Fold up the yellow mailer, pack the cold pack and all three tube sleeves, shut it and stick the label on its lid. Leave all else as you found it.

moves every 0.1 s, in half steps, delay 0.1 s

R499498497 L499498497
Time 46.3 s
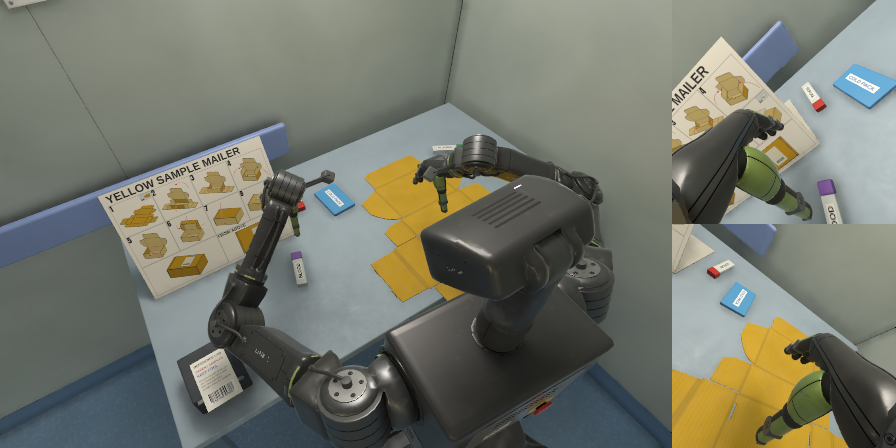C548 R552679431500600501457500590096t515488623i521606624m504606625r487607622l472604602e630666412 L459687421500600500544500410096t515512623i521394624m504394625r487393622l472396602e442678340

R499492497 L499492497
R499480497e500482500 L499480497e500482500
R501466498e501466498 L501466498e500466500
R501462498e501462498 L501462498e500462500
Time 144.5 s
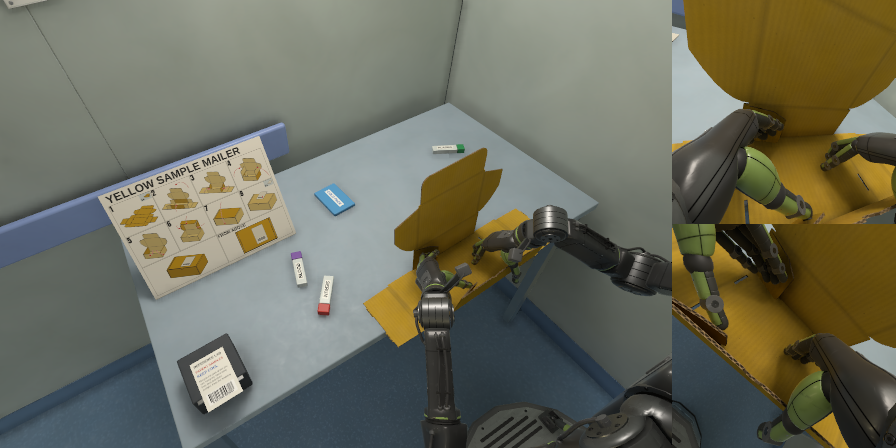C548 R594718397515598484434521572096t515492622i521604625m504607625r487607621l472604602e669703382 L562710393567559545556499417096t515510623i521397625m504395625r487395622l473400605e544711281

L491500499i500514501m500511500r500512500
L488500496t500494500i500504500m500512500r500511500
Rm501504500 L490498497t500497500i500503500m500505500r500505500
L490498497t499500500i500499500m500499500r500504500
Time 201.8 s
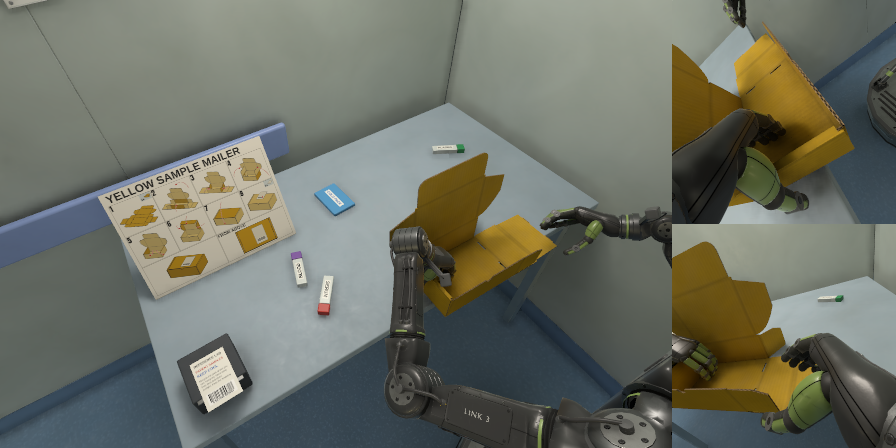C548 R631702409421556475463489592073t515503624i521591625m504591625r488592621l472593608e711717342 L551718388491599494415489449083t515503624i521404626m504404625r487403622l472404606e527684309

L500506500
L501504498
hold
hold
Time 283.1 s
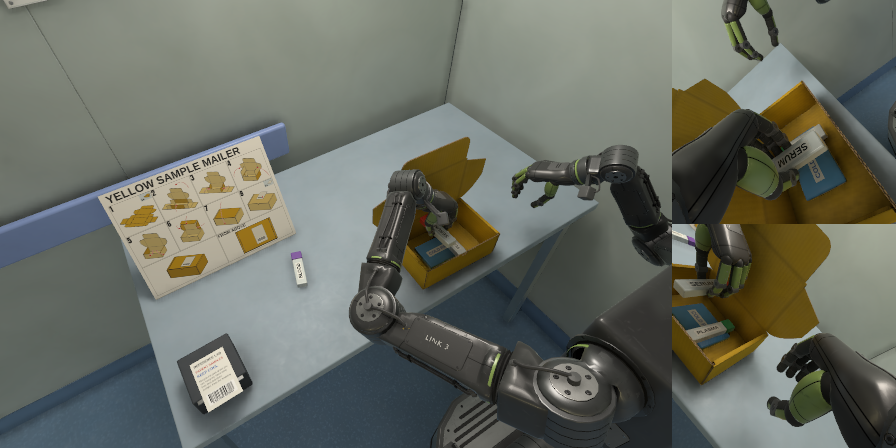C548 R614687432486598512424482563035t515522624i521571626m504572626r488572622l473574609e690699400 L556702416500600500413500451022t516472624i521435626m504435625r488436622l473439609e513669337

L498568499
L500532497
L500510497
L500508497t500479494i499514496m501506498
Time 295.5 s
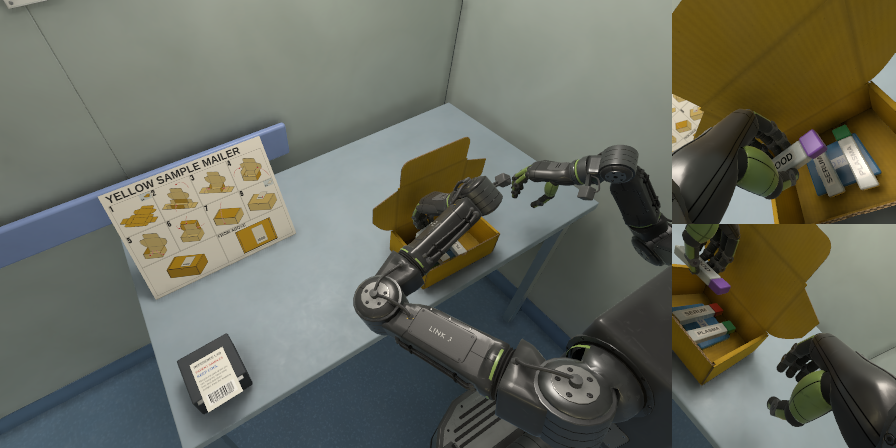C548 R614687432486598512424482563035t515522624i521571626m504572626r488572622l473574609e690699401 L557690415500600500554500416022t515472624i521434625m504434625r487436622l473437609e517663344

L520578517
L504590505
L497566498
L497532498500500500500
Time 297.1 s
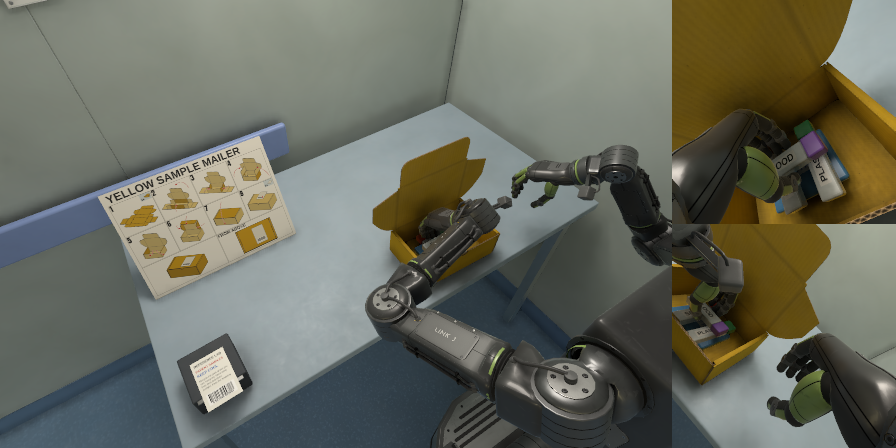C548 R614687432486598511424482563035t515522624i521571626m504572626r488572622l473574609e690699401 L561711419500600500549500413034t515478624i521429625m504429625r487428621l473426609e519673343

Ll499500500
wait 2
R514476508487502508500t500494500i500506500m500506500r500506500l500507500 L500478497
R525458520476504517500 L501456496t500506500i500493500m500493500r500493500l500493500
R517460534470504521500r500505500 L504428491t500512500i500488500m500488500r500488500l500489500
R498474543469506522500 L510412483e495454514
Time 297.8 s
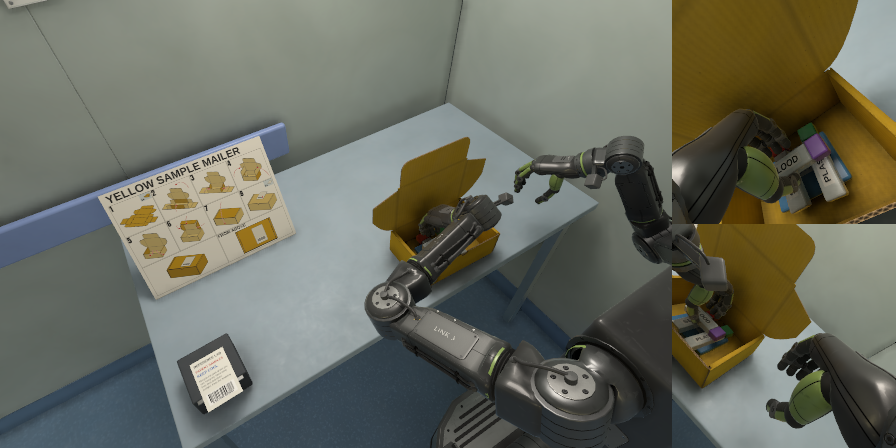C548 R617682435478598500427484566045t515517624i521577626m504577626r488577622l473580610e689697403 L561705419500600500549500413042t515481624i521424625m504425625r487424621l472422609e519669344

R479488549469506522500 L511412478500490500500l500495500
R469498554470506521500 L510424475500478500500
R465500556470506521500 L511440474500470500500e515450528
R465500556470506521500 L513448475500464500500e515436528
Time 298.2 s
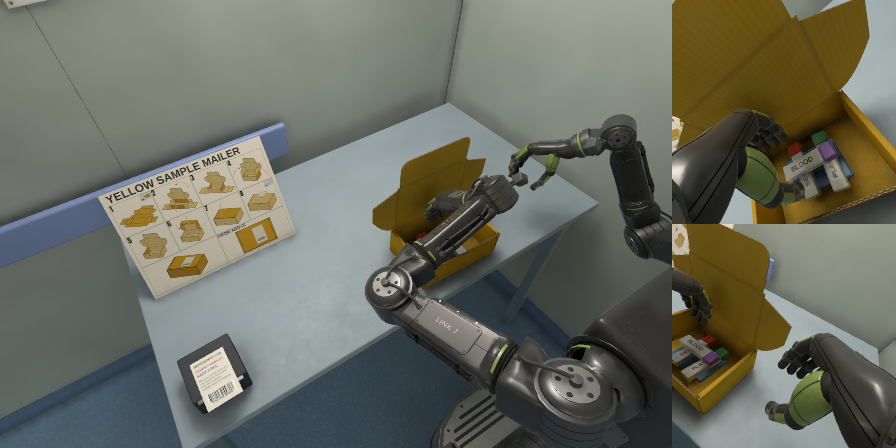C548 R612680445463591479432489573047t515516624i521577626m504578626r488578622l473580610e681697405 L563688415500600501558501419058t515490624i521417625m504417625r487417621l472414609e520659349

R464500558471506523500 L514452473499462502500e514428525
R464500558472506522500 L513454472497462500500e516426522
R463502555472506522500 L513456472498462499500e518412516
R463502555472506522500 L507452476500466500500t500492500i500506500m500506500r500506500l500506500e514398505
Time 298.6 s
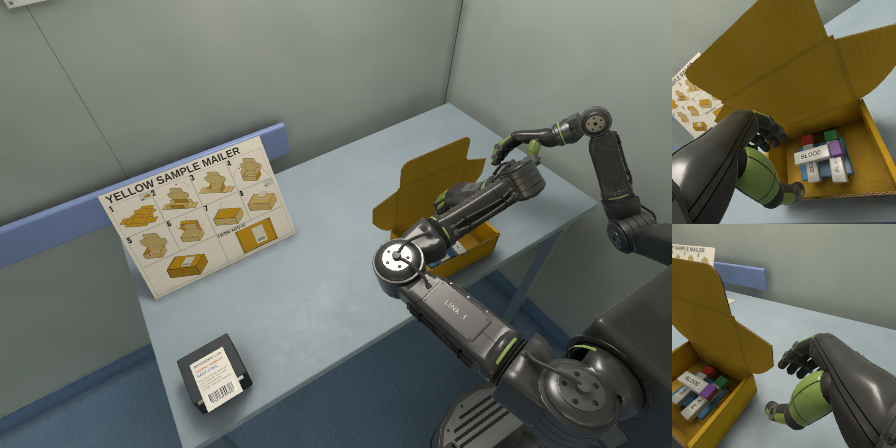C548 R604680457448577462436495577047t515516624i521577626m504578626r488578622l473580610e672694409 L566678409500600500578500438058t515490624i521417625m504417625r487416621l472414609e524642353

R463504555470506521500 L489440492504492501500t500486500i500512500m500512500r500512500l500512500e497392480
R465502556470508521500 L471426509509518501500t500487500i500512500m500512500r500512500l500511500e477396454
R463502555472508522500 L460418515510530500500t500499500i500501500m501500500r500505500l500505500e470408439
R465502552473506520500 L460416515510532500500t501490498i500505499m500502499r500504500l500504500e469438441
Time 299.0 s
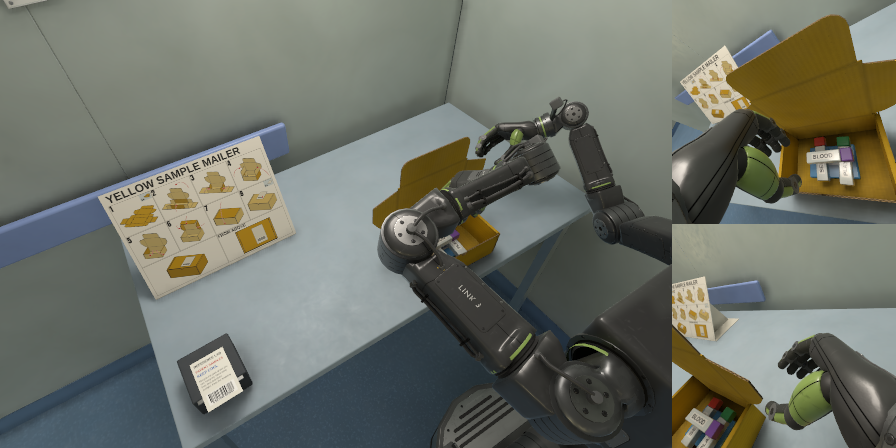C548 R595681469435557449440503580047t515516624i521577626m504578626r488578622l473580610e663689413 L563665409499600505579504439034t515477624i521428625m504428625r487428621l472426609e520620345

R478500531483504513500 L461416516512534501500t500498500i500504500m500504500e467470449
L463418518513534499500t500498500i500504500m500504500e470488456
L463420520513532499500i500500501m500501501l500501500e471500465
L464428526512532501500t501483496i500507498m500503499e478510476
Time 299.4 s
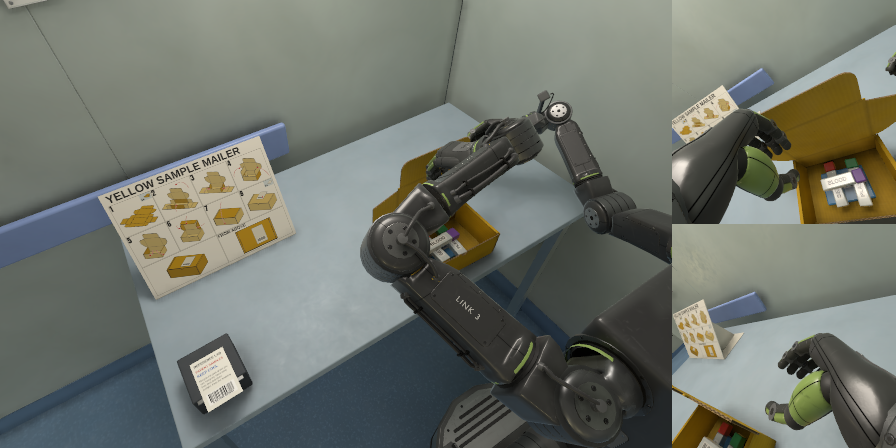C548 R591681475430546445441507580047t515516624i521577626m504578626r488578622l473580610e660686414 L555647414501599513562509422029t515475624i521431625m504430625r487431621l472429609e514616335

L473454547512532501500t500501500i501500500m499500500
L485486568512532501500t501489497i500507498m500504499
L495510575512530501500t499508502i500497501m500500501
L500528569510524500500
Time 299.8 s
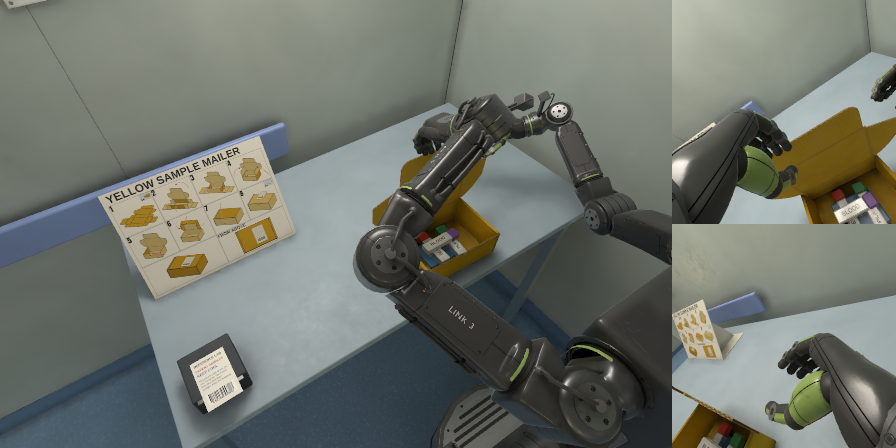C548 R591681475430546445441507581047t515516624i521577626m504578626r488578622l473580610e660686414 L550639426504598520542516410017t516466622i521436624m504433625r487431621l472429609e513621337

L504558550507514500500
L506576526e498540513
L506556509
hold
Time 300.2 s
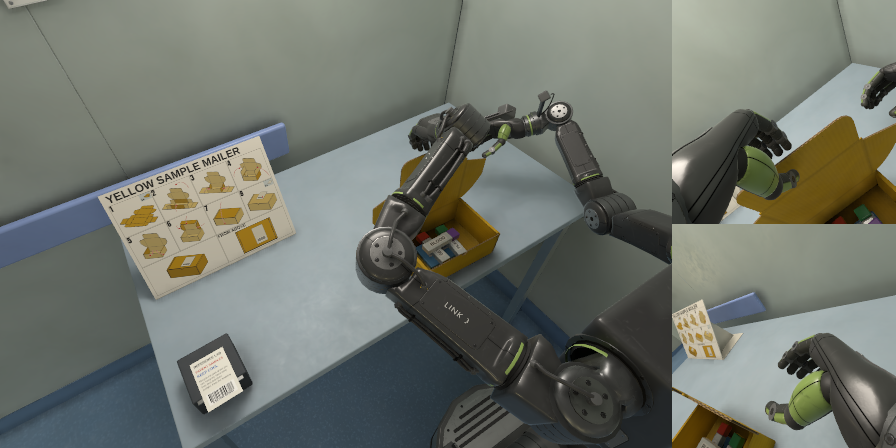C548 R591682475430546445441507581047t515516624i521577626m504578626r488578622l473580610e660686414 L551652436506597522533519408027t515474624i521432625m504432626r487431621l472429609e513628340

R500496497
Lt500495500i500504500m500506500r500504500l500505500
hold
Lt500495500i500504500m500506500r500504500l500505500
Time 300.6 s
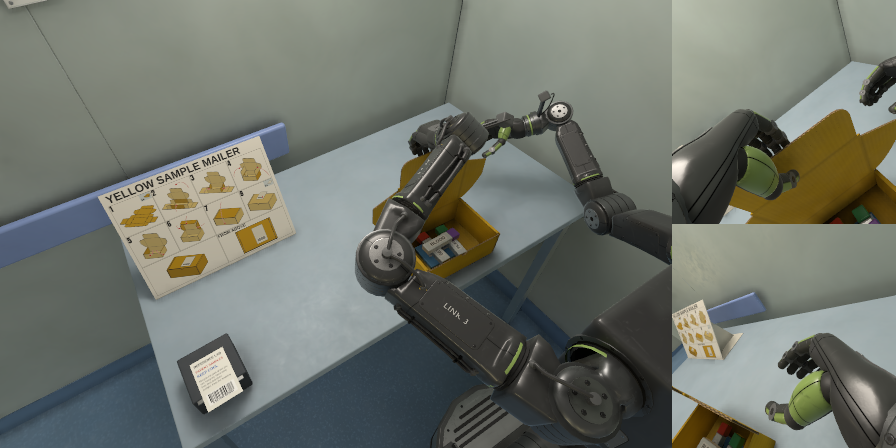C548 R591681475430546445441507581047t515516624i521577626m504578626r488578622l473580610e660686414 L551653436506597523533520408022t515472624i521434625m504435626r487433621l472432609e513628340

Lt500496500i500504500m500506500r500504500l500506500
Lt500496500i500504500m500506500r500504500l500506500
Lt500496500i500505500m500506499r500505500l500506500
Lt500496500i500505500m500506499r500505500l500506500
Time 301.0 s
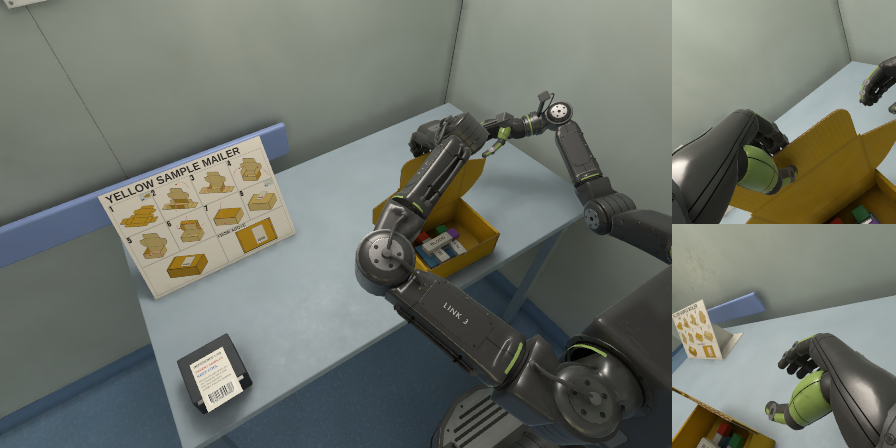C548 R591681475430546445441507581047t515516624i521577626m504578626r488578622l473580610e660686414 L551653436506597523534520408010t515466624i521439625m504443626r487438621l472439609e513628340

Lt500495500i500505500m500505500r500505500l500506500
Lt500495500i500505500m500504500r500505500l500505500
Lt500495500i500505500r500505500
Lt500499500i500504500m500501500r500506500l500502500
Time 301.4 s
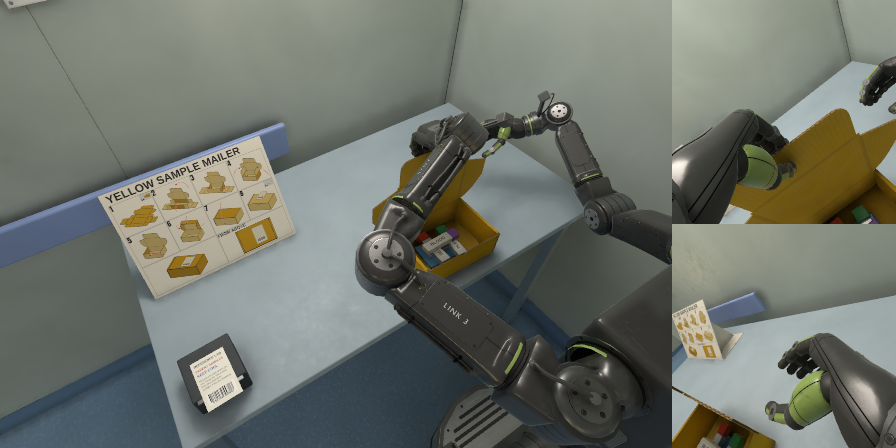C548 R591681475430546445441507581047t515516624i521577626m504578626r488578622l473580610e660686414 L551653436506597523534520408001t515462625i521445626m504448626r487445621l472446610e513628340

Lt502483493i499508496m501505497r501507500l500504500
Lt504467483i499517492m501509495
Lt507457473i498523487m501513493
Lt506460475r501507497
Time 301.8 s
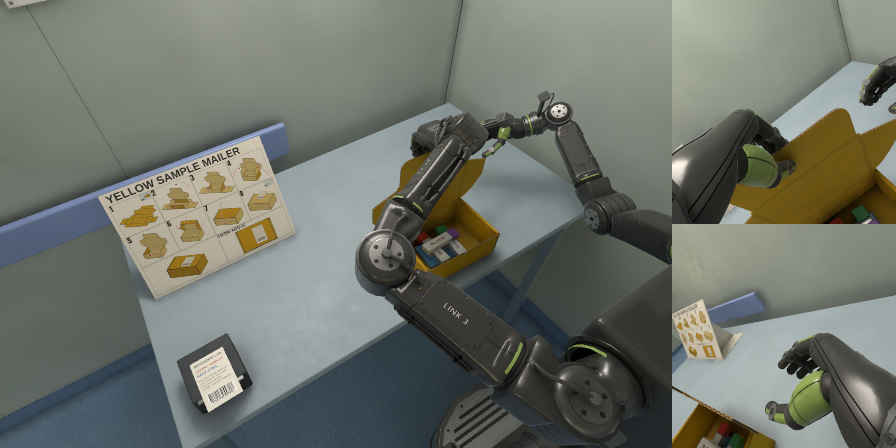C548 R591681475430546445441507581047t515516624i521577626m504578626r488578622l473580610e660686414 L551653436506597523534520408000t517459624i525446626m504449625r488451622l472450610e513628340

Lt504460475r501507496
Li497524487m500514492r501508496
hold
hold
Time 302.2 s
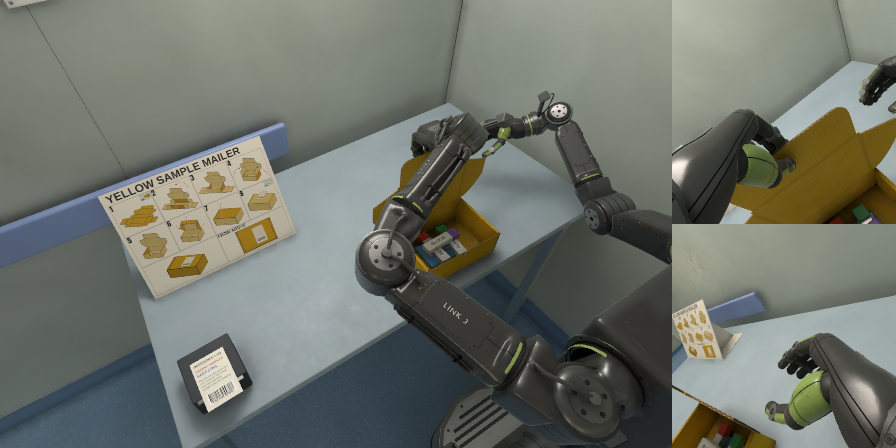C548 R591681475430546445441507581047t515516624i521577626m504578626r488578622l473580610e660686414 L551653436506597523533520408000t516459624i521446625m503449625r487452622l472450610e513628340

hold
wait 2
L500498497
L498500499498500499500
L499502502
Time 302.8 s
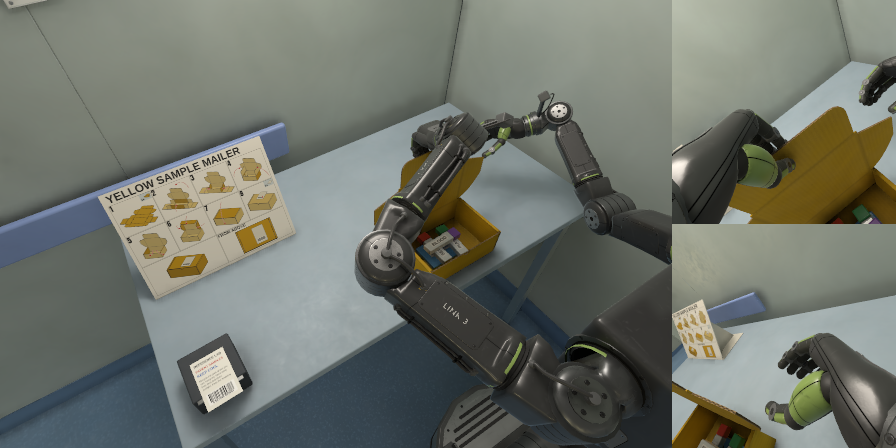C548 R591681475430546445441507581047t515516624i521577626m504578626r488578622l473580610e660686414 L551653436506597523533520408000t516459624i520446625m502450625r486453621l472450610e513628340

L499504502498498499500
L499506502
Lt504461476
L501506498497500500500
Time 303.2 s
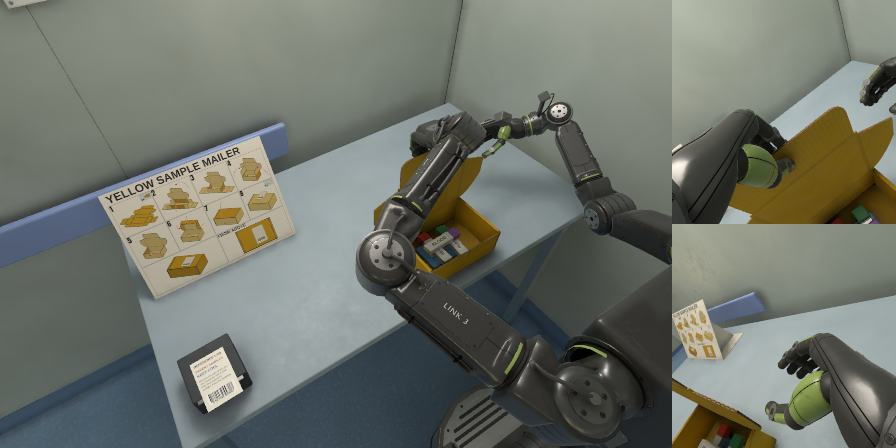C548 R591681475430547445441507581047t515516624i521577626m504578626r488578622l473580610e660686414 L550653437507597522534519408000t515459624i520446625m502450625r486453621l472450610e513629341

hold
hold
R479498485500498500500
R458498472500496500500
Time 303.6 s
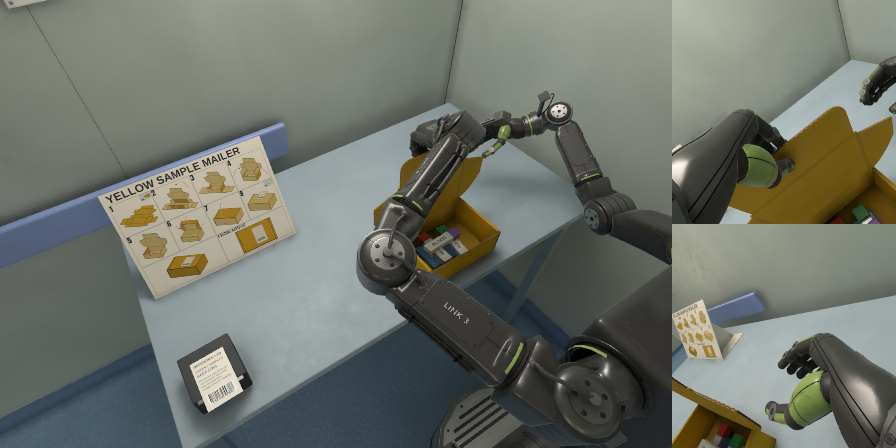C548 R591681475430546445441507581047t515516624i521577626m504578626r488578622l473580610e659686414 L551653437507597521534518408000t515459624i520446625m502450625r486453621l472450610e514629341

R449498468500496500500
R456500469500496500500t500497500i500503499m500502499r500503500l500502500
R491506461
R527510455t500496500i500505500m500504500r500504500l500504500
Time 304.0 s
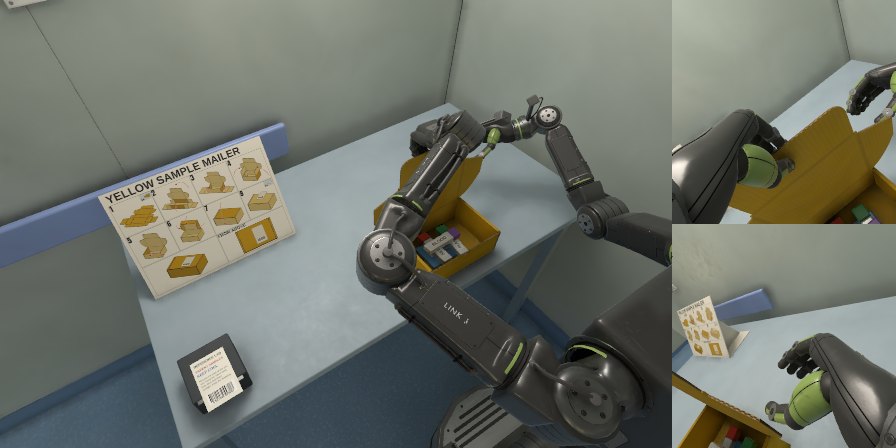C548 R581682468432547443439507579049t515515624i521579625m504579625r488580622l473582610e656690411 L550653437507597521534518408000t515459624i520446625m502450625r486453621l472450610e514629341

R538506451502506501500t500494500i500505500m500505500r500505500l500504500
R527500445505510503500t500492500i499504500m500505500l500504500
R511498444506514505500t500488500i499505500m500506500r500505500l500503500 Lt503461476i499525487m504514492
R495498445506516505500i500503500m500503500r500502500l500503500 Li499524487r503508496l501502499
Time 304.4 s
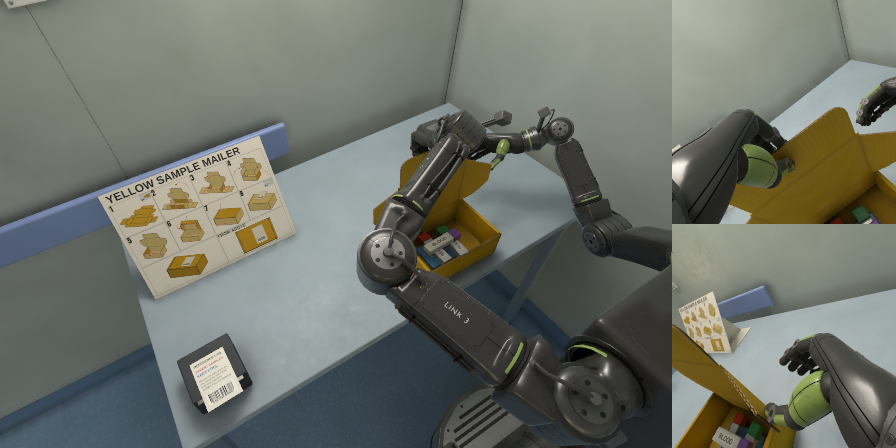C548 R588683458428547449443504582058t515512624i521584625m504585625r488585622l472587609e662702402 L551653437507597521533518407000t515459624i520446625m502449625r486451622l472450610e514629341

R478496448505510503500t500491500i500501500r500501500
R468498452t499500500i500496500m500495500r500496500l500496500
R461498458t500512499i500494500m500497500l500496500
R460498466t502527497i500488500m500495500r500496500l500497499
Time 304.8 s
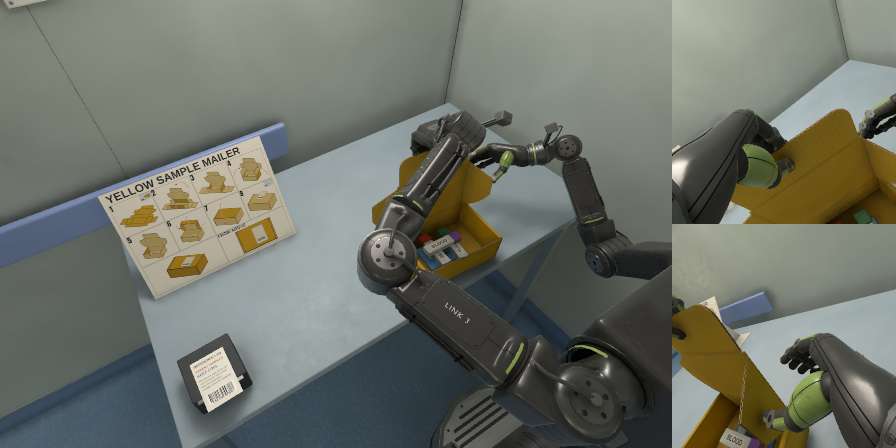C548 R583683448424547455449500586062t514507624i521584625m504584625r488585622l473585610e661707396 L551653437507597521533518407000t515459624i520446625m503449625r487451622l472450610e514629341

R464498474t504539491i500482498m500491499r500496500l499498498e490502493
R468498479t505539488i500479496m500486498r500492500l499495498e500498500
R472498485t504529488i500481495m500486497r500490500l499492499e499498502
R474498484t502514494i500482495
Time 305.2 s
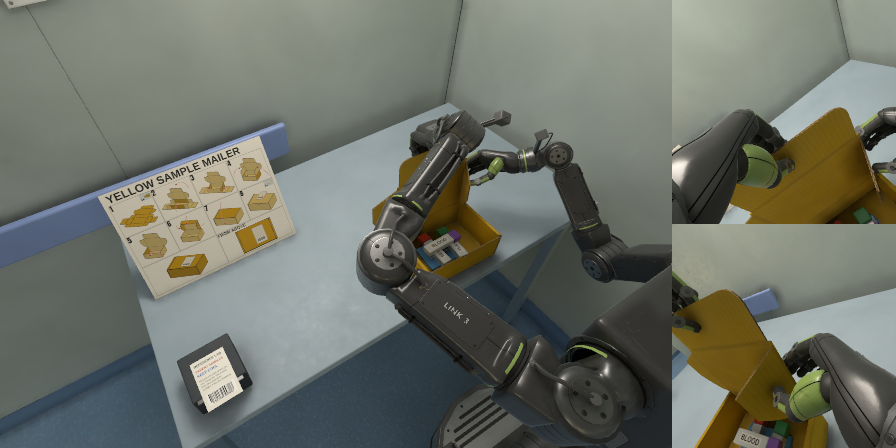C548 R576683444424547455449500586011t516545617i521570624m504572624r488577622l473579609e660707395 L550653437507597521533518407000t515459624i520446625m503449625r487452622l472451609e514628341

R481496489i499480494m501494499
R486496492t502513495i499476493m501490499r500495500l500495500
R489496495t502514494i500479494m500491499r500492500l500492500
R489498495t503517492i500479493m500492499r500491500l500492500e504494508
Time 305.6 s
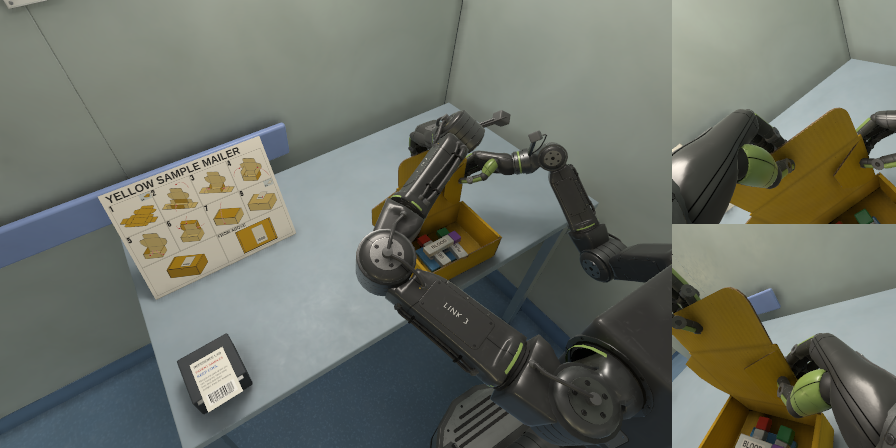C548 R573683443424547455450500586000t516548617i520563623m505563623r488570622l472571609e659707395 L550653436507598521534518407000t515459624i520446625m503449625r487452622l472451609e513628341

R487498493t503520490i499478492m500492498r500493500l500493500e512492511
R487498493t503521489m500492497r500495500l500495500e509492511
R486500492i501477491m500491497e500496507 Lt503461477r502509495l500501499
R485502494t504521488i502476490m501490496r500497500l500498500
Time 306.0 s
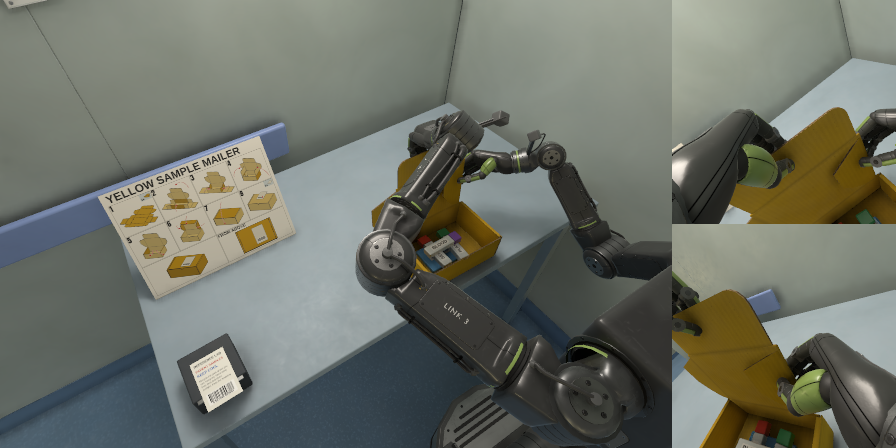C548 R573682444424547456450500586000t515548618i518562624m504562624r487561622l472563609e661706397 L549653436507598521534518408000t514459624i520446625m503449625r487452622l472451609e513629341

R485500494t504522488m501490496r501493497l500498500
R483498493
R481498492 L512504501t503462477l502501500
R481498492
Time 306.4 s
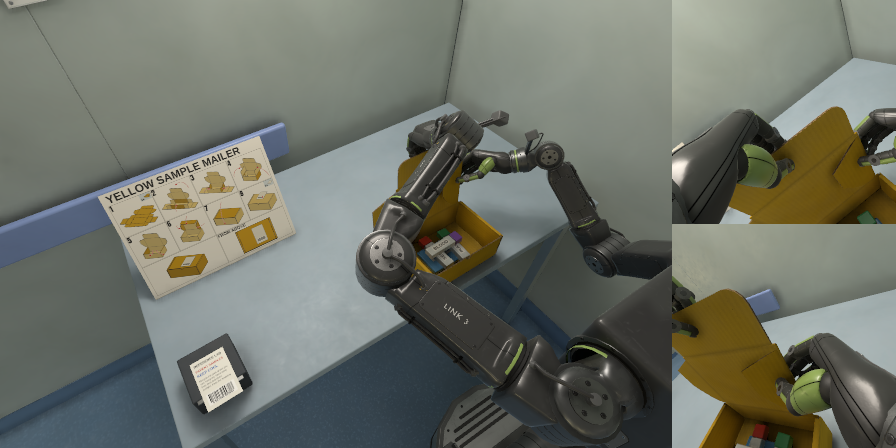C548 R572683445424547456450500587000t517548619i524561624m504560624r488559621l472560609e661706398 L549653436506598521535518408000t514459624i520446625m503450625r487452621l472452608e513629340

Ri496477490r500496499
hold
hold
Rm500490495r501495498
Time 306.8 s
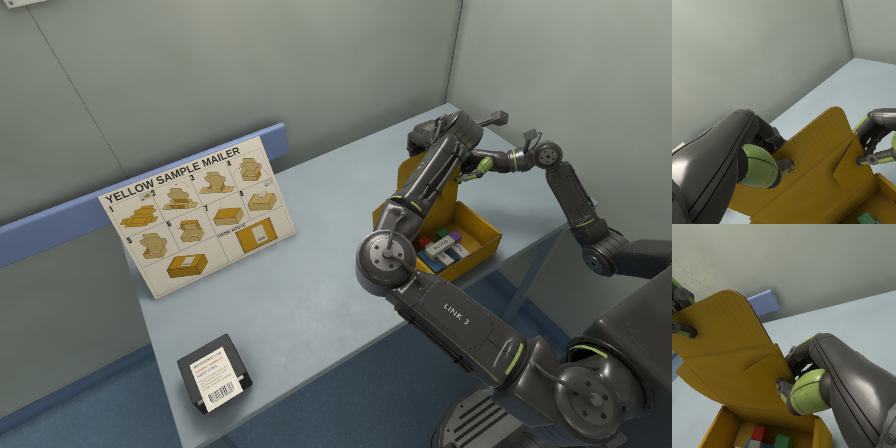C548 R571683445424547456450500586000t516548619i521561625m504560624r488559622l472560609e660705398 L549653436506598521535518408000t514459624i520446625m503450625r487453621l473453608e513628340

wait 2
R489500487497498498500t502512495i500488496m501495498r500497499
R491500486494500495500t501500500i500499500m501500500r499500500
R492500484492500494500t500498500i500502500m500502500r500502500l500502500
R492498484491500496500t500496501i500504500m500504500r500504500l500505500
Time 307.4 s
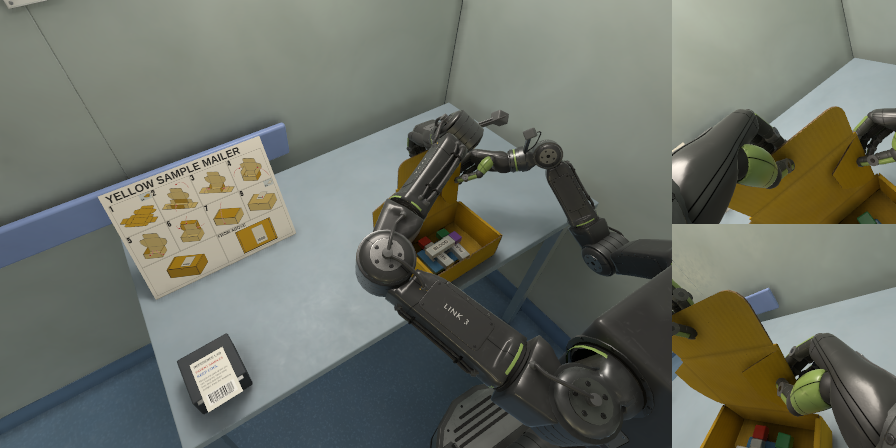C548 R571683444424547455451504587003t515545619i521563625m504563624r487561622l472561609e660705398 L549653436507597521534518408000t514459624i520446625m503450625r487453621l473452608e513628341

R497498490492500497500t500485502i500510500m500510500r500511499l500513500
R502496494494500495500t500465504i500525500m500525500r500526498l500522501
R504496495494502495500t501452502i500528500m500528501r501532498l499527498
R506496495494502495500t501455498i500517500m500518501r501520500l500519497
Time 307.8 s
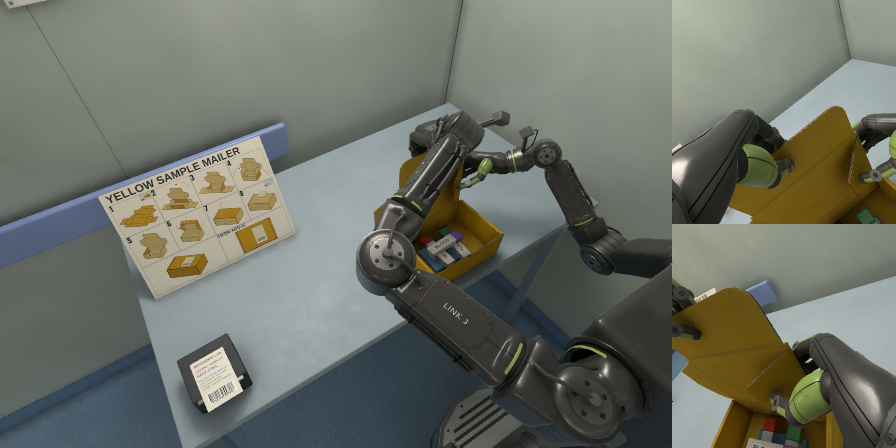C548 R570682442425547453451510587061t515511624i521588626m504587625r487587621l472585610e659705399 L550653437507597521534518408000t515459624i520446625m503450625r487453621l473452609e514629341

R510498500t501468494
R516498504t501497500m500501500r500500501
R520498507t501512503
R521498508t501515504 Lt501470485i499519491m502511494r502505497
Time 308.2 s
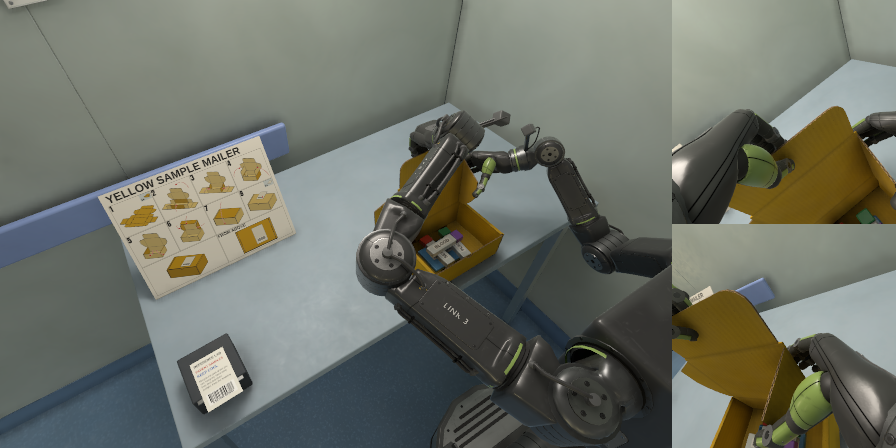C548 R573682443426547452452512587088t516490623i521593625m504593625r488595622l472594607e661704399 L550653437507597521534518408000t515459624i520446625m503450625r487453621l473452609e514629341

R521498512t500512502 Lt500489496i500507497m501504498r500502499
R518498516t498510501 Lt499501500i499499500m500499500r500498500l500499500
R518498516t498509501 Lt499503500i498498500m500496500r499496500l500496500
R520498520 L495504494500500497500t499500500i499501500m500499500r500499500l500498500
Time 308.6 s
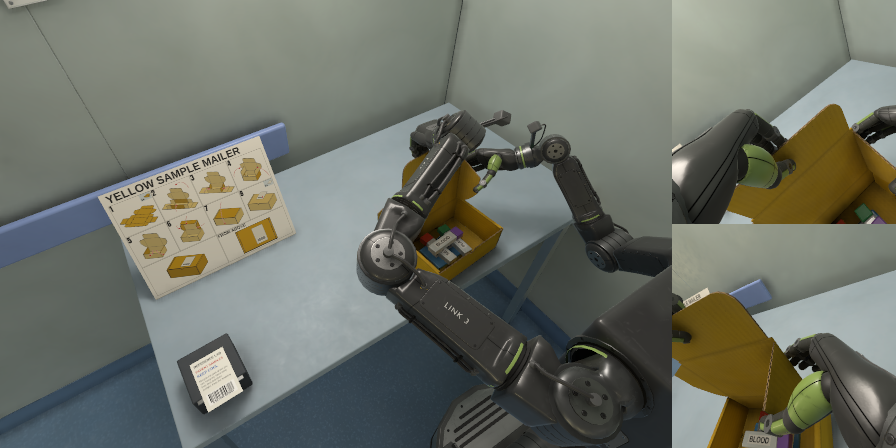C548 R577682446426547452452512587077t515501624i521593625m504593625r488594622l472594607e663704400 L550653437507597521534518408000t515461624i521443626m502448625r487451621l473451608e514629341

R529498531 L465500473503500485500t499502500i500500499m500498500r500498500l499497500
R535492540501500498500t500501500i500494500m500494500r500495500l500489502 L430492450505498472500t499509500i500492499m500488500r500485501l499489501
R531460522513498489500t500498500i500488500m500488500r500489500l500481502 L411490436507498463500t499525500i500478499m500476501r499474501l499476501e436534407
R523424499526494481500i500489500m500488500r500489500l500483501 L409490435507500463500t500523500m501480500r500478500l499478501
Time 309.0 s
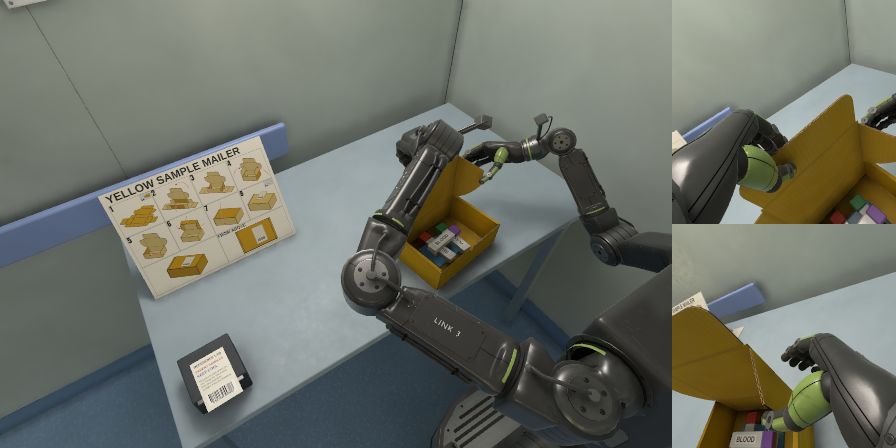C548 R584680453427551453452511587068t515504625i521587626m504587625r488589622l472583609e666700405 L539653429524594524537514408023t514472624i520433625m502435626r487436622l472438610e504634328

R518408488532494476500i500489500m500488500r500489500l500494500 L411492439507498463500t501513500i500489500m502487500r501487500l499484500
R514410488530494475500t500498500i500488500m500488500r500488500l500496500 L415496444505498462500r501494500l501491499
R499412484529492477500t500506500i500498500m500500499r500493500l500502500 L412510459505500462500i501501500
R484414478529492477500t501523499i500493499m500498499r500495500l501500500 L411524473507500463500t500499500
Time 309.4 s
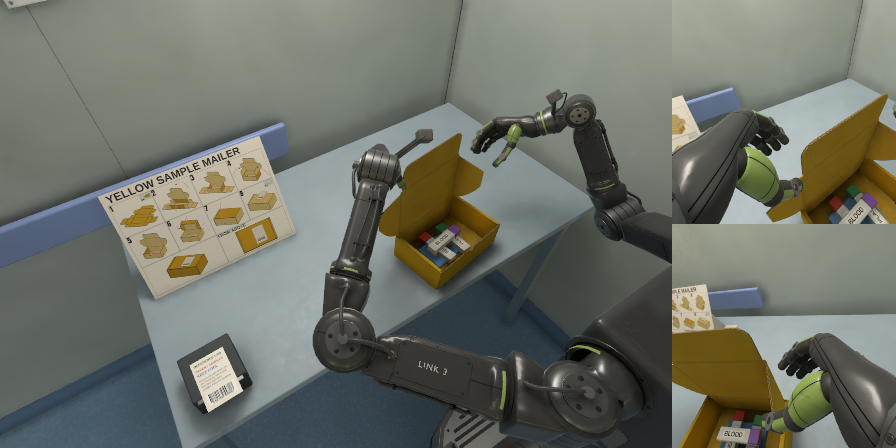C548 R587661451440572464448500586056t515503625i521574626m504574625r488575622l472575609e666685415 L521653417548583529541508409048t515485624i521422625m504422625r488422622l472421609e496643310

R467416474530492475500t500508500i500497500m500496500r500496500l500498500 L411540487506498465500l500499500
R461418469530492475500t500510500m500496501 L415550495506498465500
R453432466531492478500t500505499m500497500 L434566499505498462500e503548492
R445448460531494478500t500506500m500499500 L454580502507498463500
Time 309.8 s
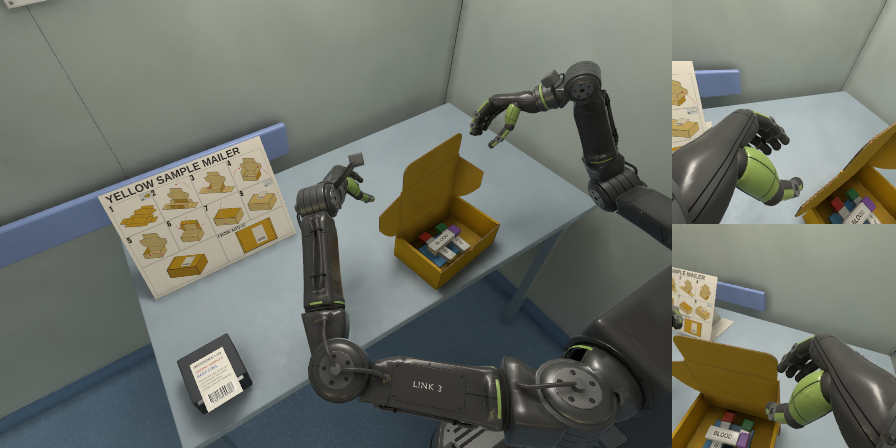C548 R579645446457588479443491581037t515519625i521571626m504571625r488571622l472573609e656667422 L504663416569565533543500410047t515484624i521422625m504422625r488422622l472419609e496653306

R435470453529494477500t500508498i500495499m500497499 L474592506506498465500
R429486449529494477500t502522494i500488497m500493498 L484592508504498466500
R427502450528492478500t500501500i500501500m500501500 L494558505504498478500
R431516455524494483500m500503501e461468492
